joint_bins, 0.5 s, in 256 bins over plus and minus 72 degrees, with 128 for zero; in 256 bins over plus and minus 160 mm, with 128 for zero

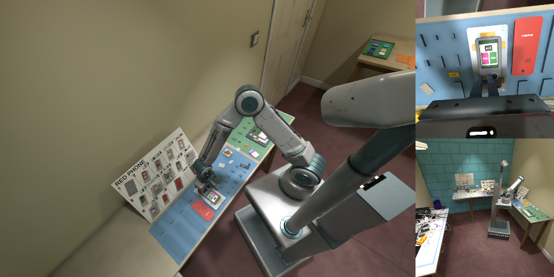R joints -30 43 37 119 -47 34 76, 280 378 39, 0 0 -100, -40 92 0, 11. Torso joints 531. Base. Camera -122 480 985, 58 -21 -79, -43 -90 -8

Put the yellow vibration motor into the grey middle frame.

128 128 128 128 128 128 128 61 128 128 128 128
